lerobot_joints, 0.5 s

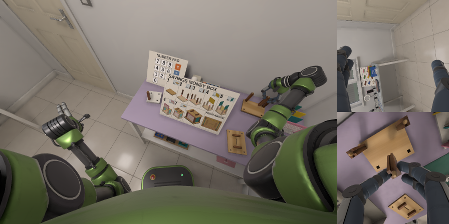R joints 50 38 75 38 -106 104, 512 -646 160, -3 -7 -100, -79 -61 7, 12, tips 0 -11 145, 12 15 147, -12 21 146. L joints 36 -7 135 0 -104 -1, 446 487 201, 73 53 -44, -36 -26 -90, 126, tips 0 75 145, 12 -74 147, -12 -74 147. Torso joints 578. Base. Head -4 61. Camera 99 -6 806, 49 -3 -87, -7 -100 0
{"right_j1.pos": 49.9, "right_j2.pos": 38.2, "right_j3.pos": 75.1, "right_j4.pos": 37.8, "right_j5.pos": -105.7, "right_j6.pos": 104.4, "right_grip.pos": 10, "right_thumb_x.pos": 0.0, "right_thumb_y.pos": -10.8, "right_thumb_z.pos": 145.1, "right_index_x.pos": 11.5, "right_index_y.pos": 15.3, "right_index_z.pos": 147.3, "right_middle_x.pos": -11.5, "right_middle_y.pos": 21.5, "right_middle_z.pos": 146.1, "left_j1.pos": 36.4, "left_j2.pos": -7.4, "left_j3.pos": 135.3, "left_j4.pos": 0.1, "left_j5.pos": -104.2, "left_j6.pos": -0.5, "left_grip.pos": 100, "left_thumb_x.pos": 0.0, "left_thumb_y.pos": 75.2, "left_thumb_z.pos": 145.4, "left_index_x.pos": 11.5, "left_index_y.pos": -74.1, "left_index_z.pos": 146.5, "left_middle_x.pos": -11.5, "left_middle_y.pos": -74.1, "left_middle_z.pos": 146.5, "t1.pos": 577.8, "forward.pos": 0.0, "left.pos": 0.0, "turn_left.pos": 0.0, "pan.pos": -4.0, "tilt.pos": 60.8}

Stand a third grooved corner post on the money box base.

{"right_j1.pos": 55.7, "right_j2.pos": 35.4, "right_j3.pos": 73.0, "right_j4.pos": 37.1, "right_j5.pos": -103.1, "right_j6.pos": 98.8, "right_grip.pos": 0, "right_thumb_x.pos": 0.0, "right_thumb_y.pos": -5.5, "right_thumb_z.pos": 143.1, "right_index_x.pos": 11.5, "right_index_y.pos": 8.1, "right_index_z.pos": 144.9, "right_middle_x.pos": -11.5, "right_middle_y.pos": 21.4, "right_middle_z.pos": 146.2, "left_j1.pos": 36.3, "left_j2.pos": -7.3, "left_j3.pos": 135.3, "left_j4.pos": 0.0, "left_j5.pos": -104.2, "left_j6.pos": -0.5, "left_grip.pos": 100, "left_thumb_x.pos": 0.0, "left_thumb_y.pos": 75.2, "left_thumb_z.pos": 145.4, "left_index_x.pos": 11.5, "left_index_y.pos": -74.1, "left_index_z.pos": 146.5, "left_middle_x.pos": -11.5, "left_middle_y.pos": -74.1, "left_middle_z.pos": 146.5, "t1.pos": 577.8, "forward.pos": 0.0, "left.pos": -0.1, "turn_left.pos": 0.0, "pan.pos": -4.0, "tilt.pos": 60.8}
